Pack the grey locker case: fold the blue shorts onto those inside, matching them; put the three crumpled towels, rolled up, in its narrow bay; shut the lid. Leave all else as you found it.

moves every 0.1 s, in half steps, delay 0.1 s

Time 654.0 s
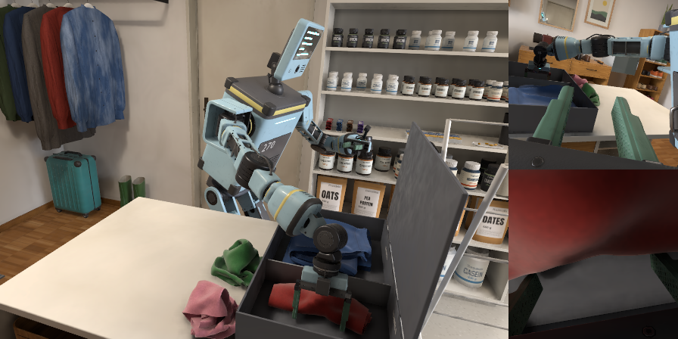C520 R546656413490595469595500469109e501582485 L608596604439487422421500561040e600620710

R507500521511500496500
R507502521510500497500
R507502521510500497500
R507502521510500497500
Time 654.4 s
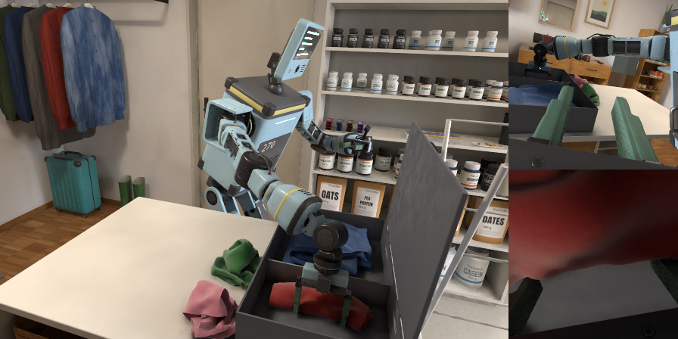C520 R547656417493597477595500469109e500582485 L608596604439487422421500561040e600620710

R507500521510500497500
R506500519511500496500
R506502519510500497500
R504502513506500498500
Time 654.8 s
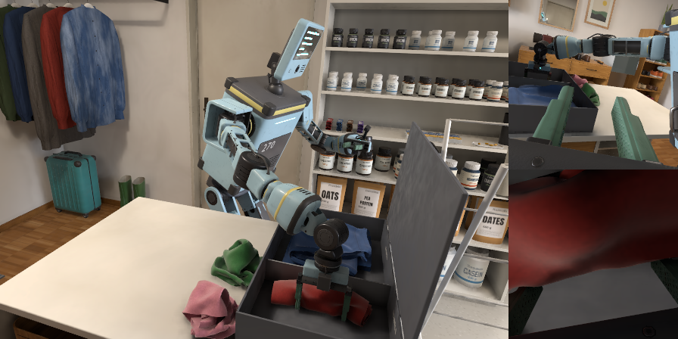C520 R549656422495599484595500469109e500582485 L608596604439487422421500561040e600620710

hold
hold
hold
R500502506504500499500
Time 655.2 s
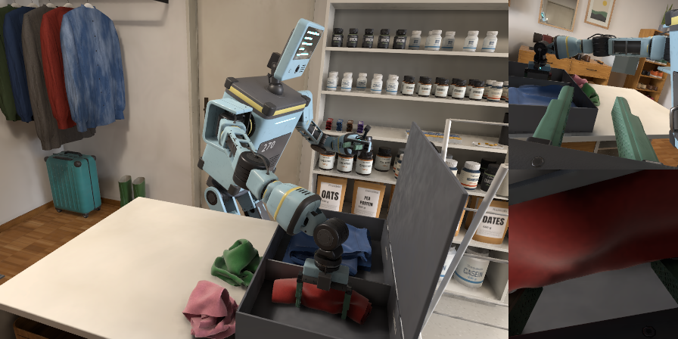C520 R549656423496599487595500469109e499582485 L608596604439487422421500561040e600620710

R502502512508500498500
R502502514
R504500511
R502500508
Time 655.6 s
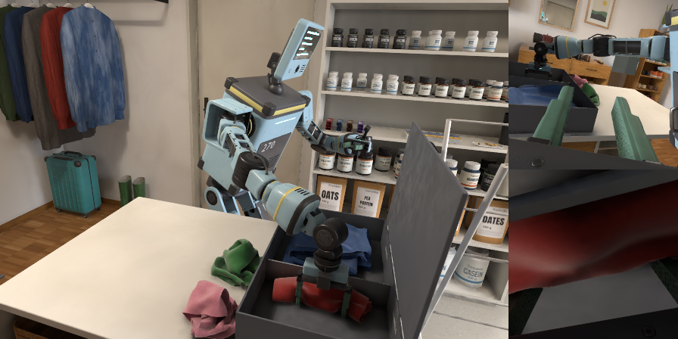C520 R550657426497599490595500469109e499582484 L608596604439487422421500561040e600620710

R501500502
R498498492
R496496487
R493490479
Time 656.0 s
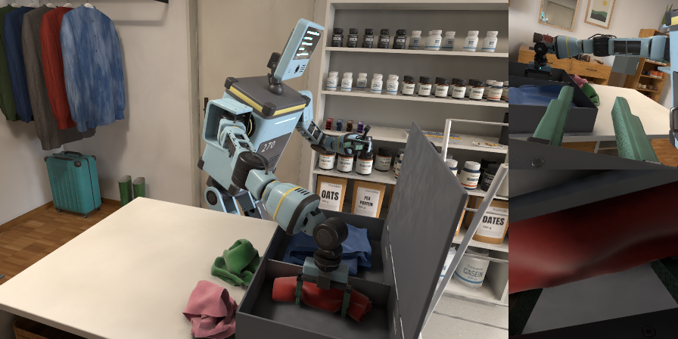C520 R549656425497599490595500469109e498582484 L608596604439487422421500561040e600620710

R491480473
R493464473
R493452479501500502500
R495440485
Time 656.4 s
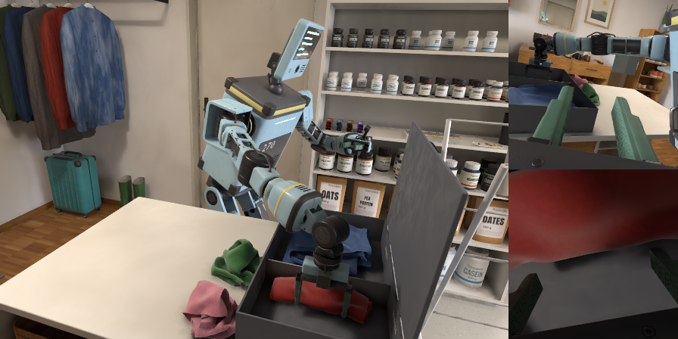C520 R548650420497599490595500469109e503581485 L608596604439487422421500561040e600620710

R498438492500502500500
R497452497498508494500
R497470503497516490500
R496476506497520490500
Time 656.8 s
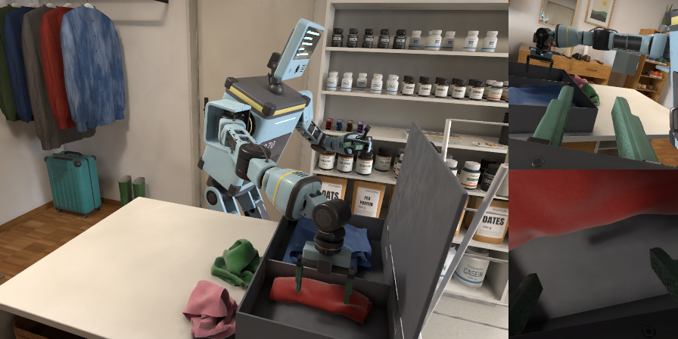C520 R547639418499599490594498465109e500575484 L608596604439487422421500561040e600620710

R496476506499520490497
R496476506498520488500
R496476506498520488500
R494476506498522488500
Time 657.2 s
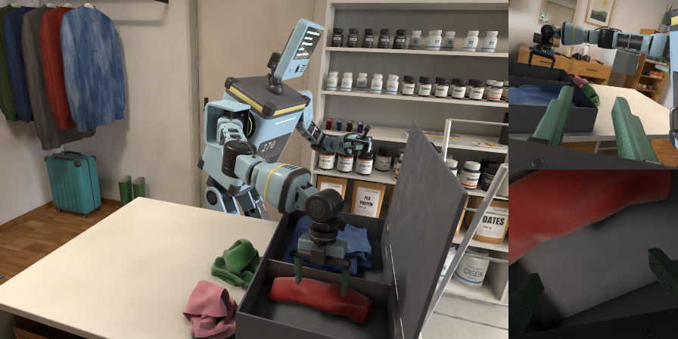C520 R546634420505599487586490451106e490572481 L608596604439487422421500561040e600620710

R494476506496522489496e460482494
R494478506496522489500
R492478507498524486500
R492478507498524486500
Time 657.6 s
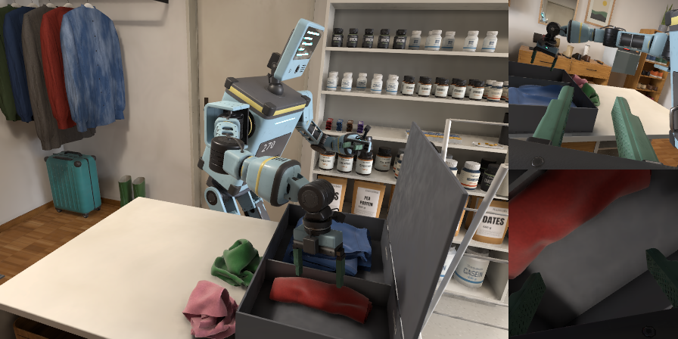C520 R545629421511598484575481437102e481569480 L608596604439487422421500561040e600620710

R490478509499522485500
R490478509505522484500
R490478509508522480500
R491478511510520478500
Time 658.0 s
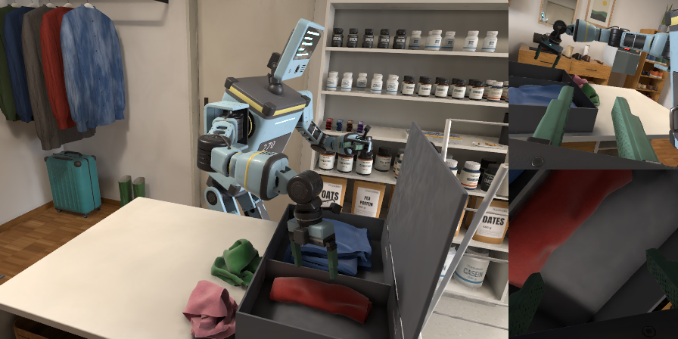C520 R542624423520596482560474425102e471567481 L608595604439487422421500561040e600620710

R488478514510518478500
R488478514510518478500
R487480513510520478500
R487480513511520477500
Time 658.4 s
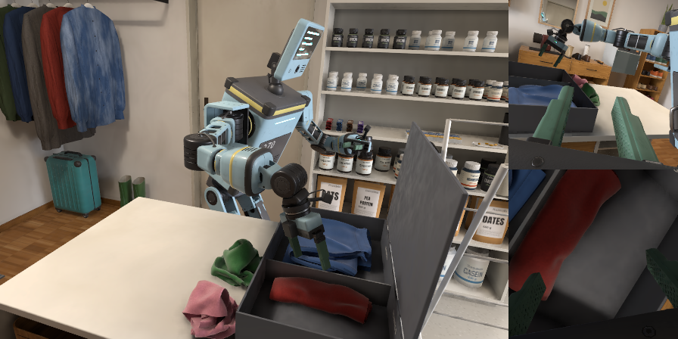C520 R540619426533593485544471415102e462567482 L608595604439487422421500561040e600620710

R486480515511520477500
R485478513510520478500
R485478513510520478500
R485480513510520478500
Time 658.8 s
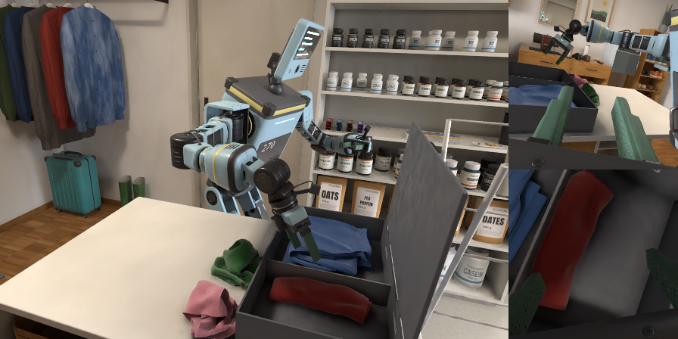C520 R537614429546587486525472407102e451567485 L608596604439487422421500561040e600620710

R483482514510518478500
R483482514510518478500
R483482514510518480500
R483484514508518480500
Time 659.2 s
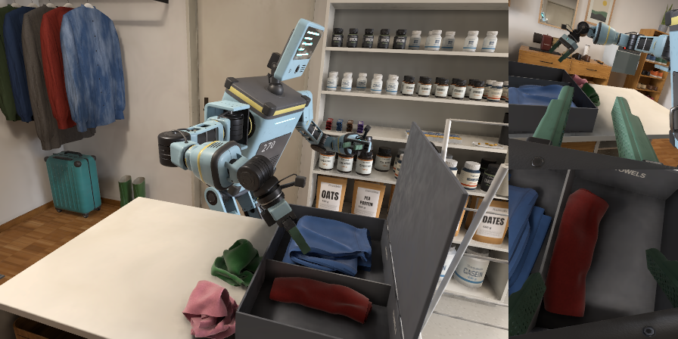C520 R533610431558580484506476403102e442567489 L608596604439487422421500561040e600620710

R483486514508518480500
R483486512509516482500
R483486512509514482500
R483488512507516483500
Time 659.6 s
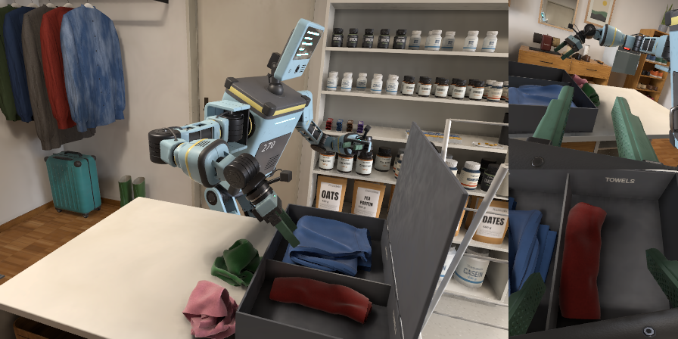C520 R529607434567572481490483402102e433567493 L608596604439487422421500561040e600620710

R483490512507516483500
R482490510507514483500
R482490510507514483500
R483490512507514483500
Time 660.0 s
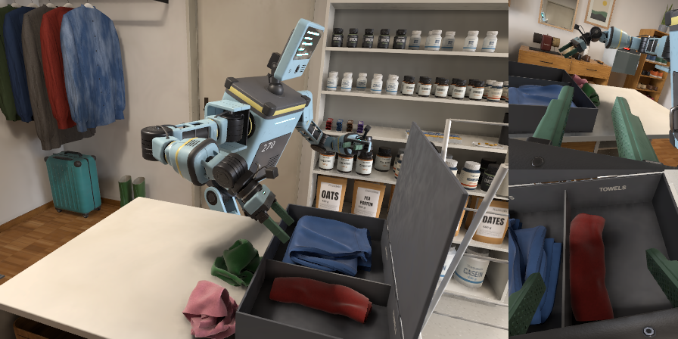C520 R526604436573564476477490403102e426567499 L608596604439487422421500561040e600620710

R482492510508512485500
R489496506504508492500
hold
R502500499500500500500
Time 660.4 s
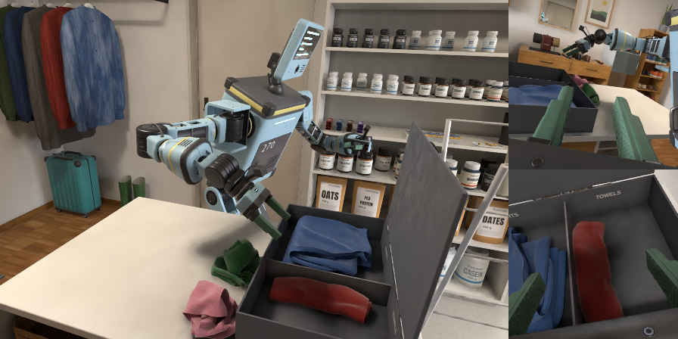C520 R523603438576559473469496405102e421566503 L607595604439487422421500561040e600620710

hold
R497500503
R485504513501500502500
R474510523503500503500e479506520
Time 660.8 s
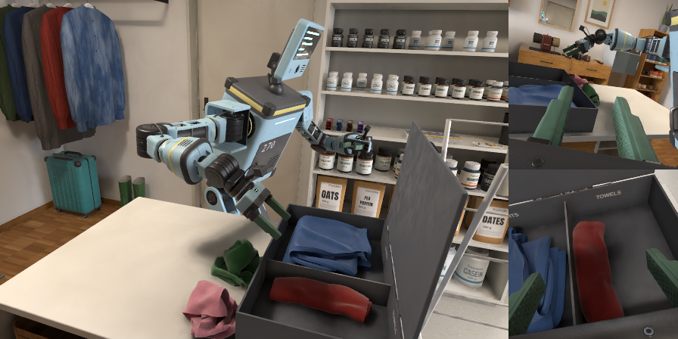C520 R522603439576559473469497405102e421566503 L608596604439487422421500561040e600620710

R468512530504500505500
R466512532502500506500
R465516535502500506500
R463514535504500505500
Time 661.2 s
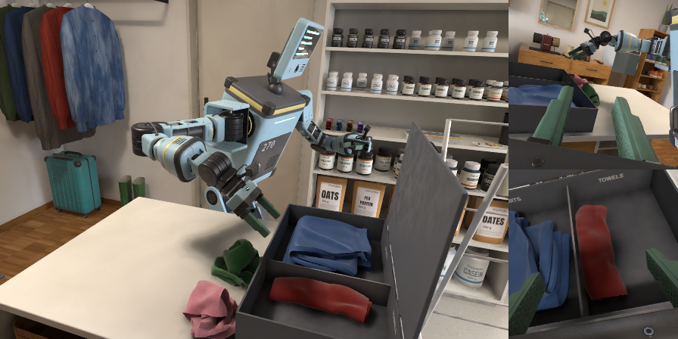C520 R515606445574562474469497405102e415567509 L607596604439487422421500561040e600619710

R459516536504500507500
R457516537504500507500
R458516539502500506500
R459514536502500506500
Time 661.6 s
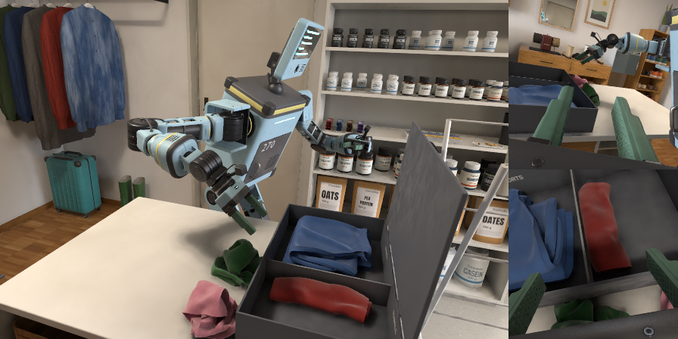C520 R506609453571566475468498405102e409565516 L608596604439487422421500561040e600619710

R474510523
R492504507503500501500
Re500508500
R502500499
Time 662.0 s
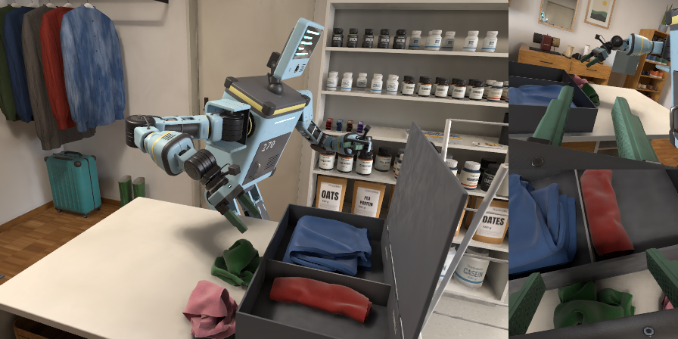C520 R502611457569568476468499405102e406564522 L608596604439487422421500561040e600619710

hold
R497500503
R480508517501500504500
R463514533502500508500
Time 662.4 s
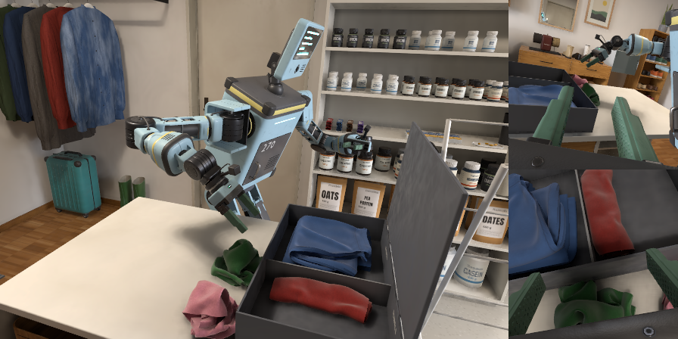C520 R501611458569568476468499405102e405565522 L608595604439487422421500561040e600620710

R457516542502500508500
R459516541502500506503
R459516536504500505500e480500547
R461514534504500505500e483502544
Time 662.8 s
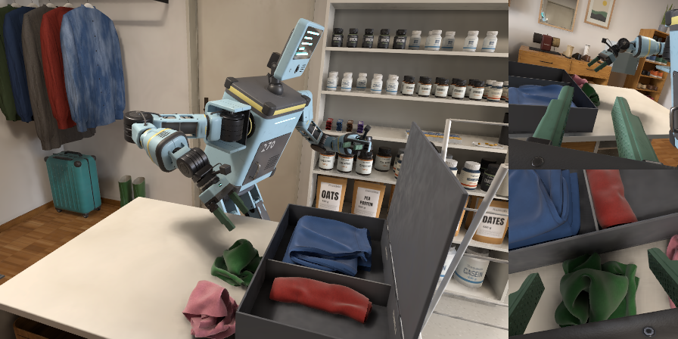C520 R492615466565572477468499405105e401563531 L608596604439487422421500561040e600620710

R464512533504500505500e486496540
R466512532502500506500e488494540
R468514531502500506500e491496537
R471512526504500505500e492496532
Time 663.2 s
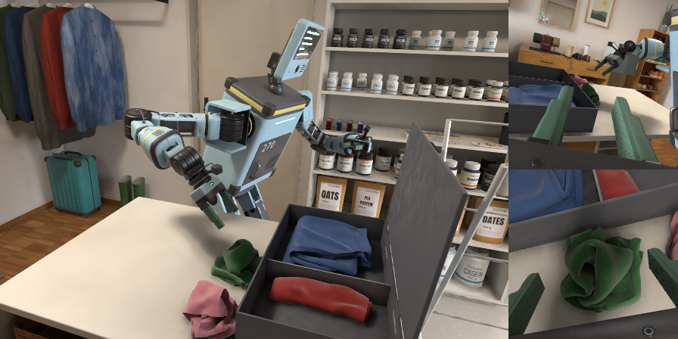C520 R484618474562575478468499405105e398562541 L608596604439487422421500561040e600620710

R482508516
R494502506501500502500
hold
hold
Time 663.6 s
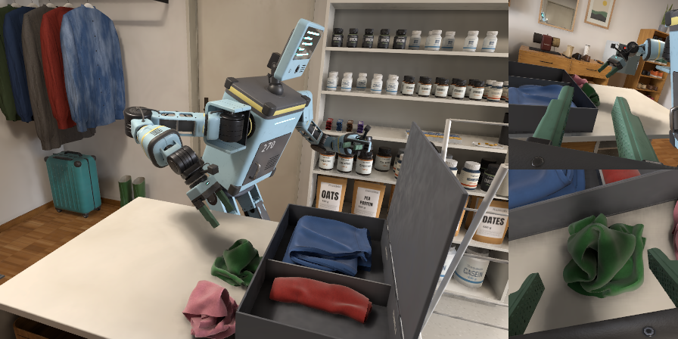C520 R480619477561577479468500405105e397562546 L608595604439487422421500561040e600620710

R515508493502500508496
R529516486506502517492
R535520484507502521500
R535522486507504521495
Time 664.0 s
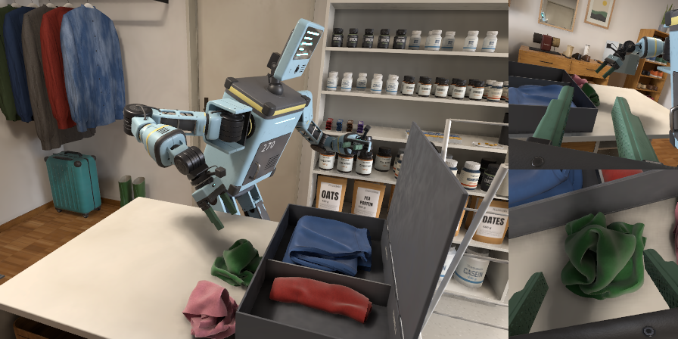C520 R485621475554582481467500405097e399558539 L607595604439487422421500561040e600620710

R532526487507504523500
R530530488510502524494e538502424
R525534487510502524500e541512427
R523536488508504525500
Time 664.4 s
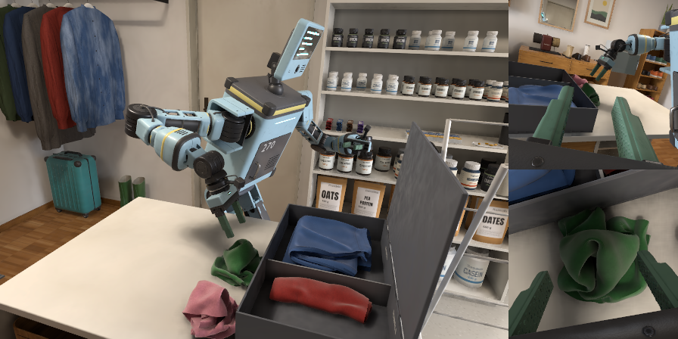C520 R492627472539591486466501406086e406555523 L608595604439487422421500561040e600620710

R518540492506502517500
R516540492502500508496
R515540493
R513540496
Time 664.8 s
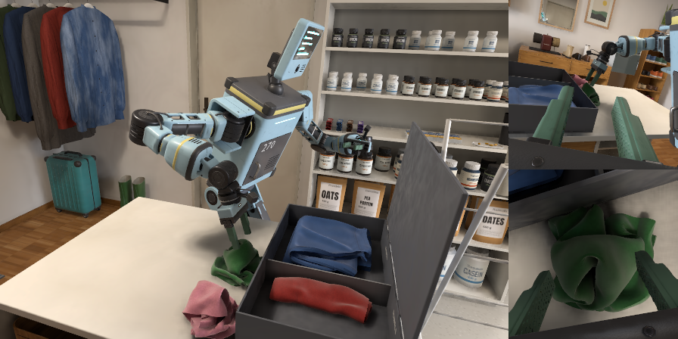C520 R496636470529595489464500407082e414558511 L608596604439487422421500561040e600620710

R510540497
R506536498
R502522499
hold
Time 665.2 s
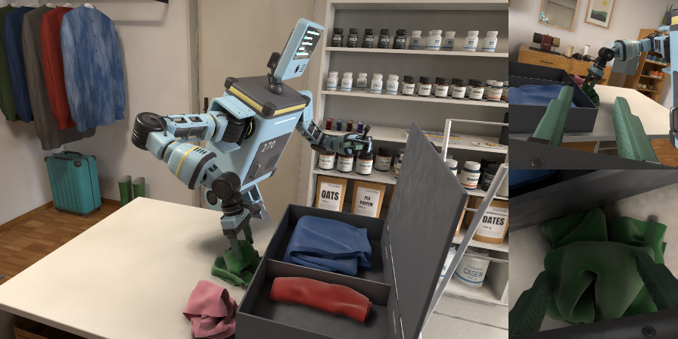C520 R498644470528595489464500407082e418560507 L608596604439487422421500561040e600620710

hold
R500500500500500500478
hold
hold
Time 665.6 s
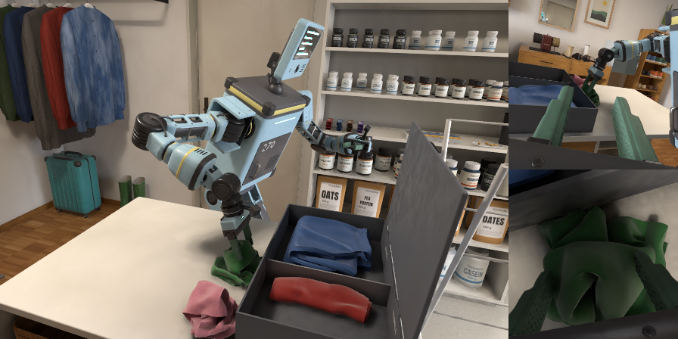C520 R498645470529595489464500407072e418560506 L608596604439487422421500561040e600619710

hold
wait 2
R499500498500500500490
R499502498500500500490
R500502500499500498490
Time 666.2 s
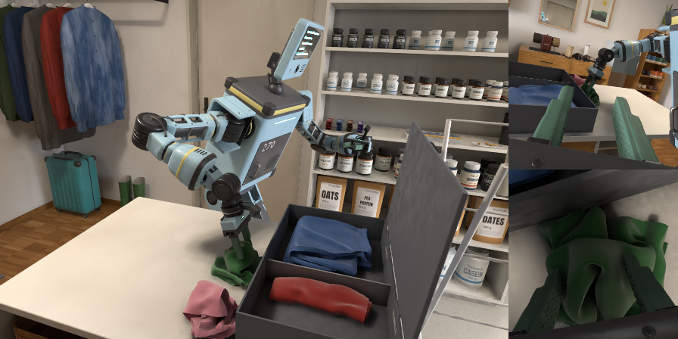C520 R498645470529595489464500407059e418560506 L608596604439487422421500561040e600620710

R501500502500500500490
hold
hold
hold
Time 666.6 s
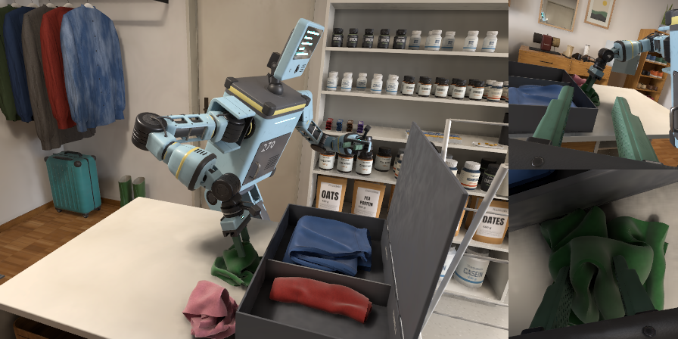C520 R498645470529595489464500407040e418560506 L608596604439487422421500561040e600620710

R500500500500500500490
R500502500500500500490
R500502500500500500490
hold
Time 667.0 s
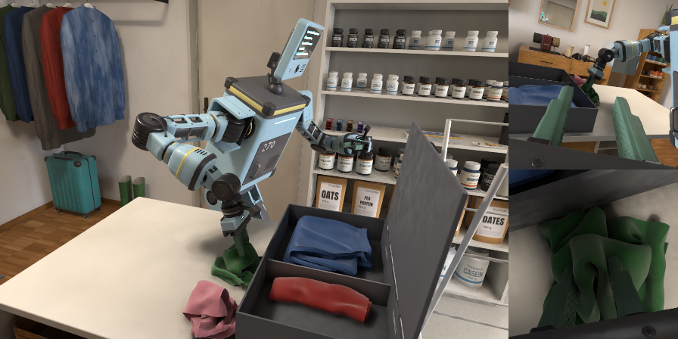C520 R498645470529595489464500407030e418560506 L608596604439487422421500561040e600620710

hold
hold
R500500500500500500490
R500500500500500500490
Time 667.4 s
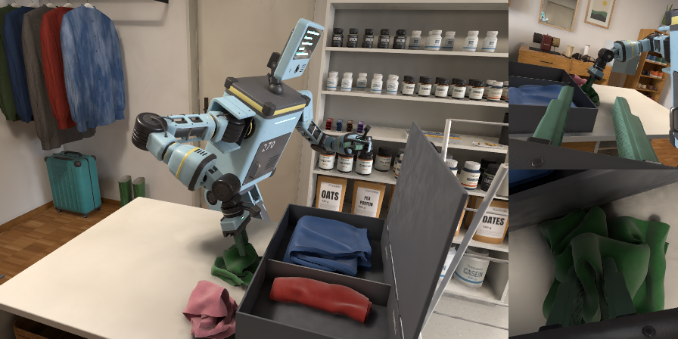C520 R498645470529595489464500407015e418560506 L608596604439487422421500561040e600620710

R500500500500500500493
R500500500500500500493
R500500500500500500495
R500500500500500500495
R500500500500500500495
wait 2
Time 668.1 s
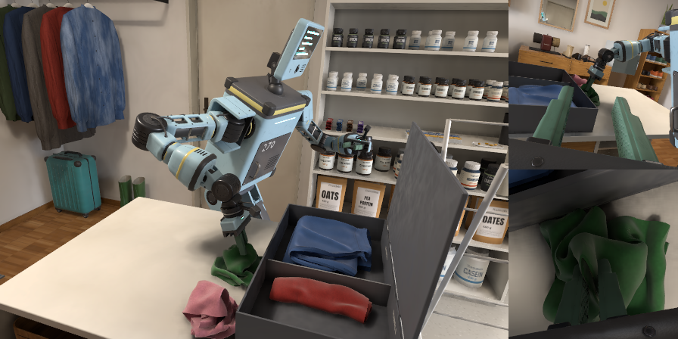C520 R498645470529595489464501407011e418560506 L608596604439487422421500561040e600620710

R500502500
hold
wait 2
R500480500
R498460501
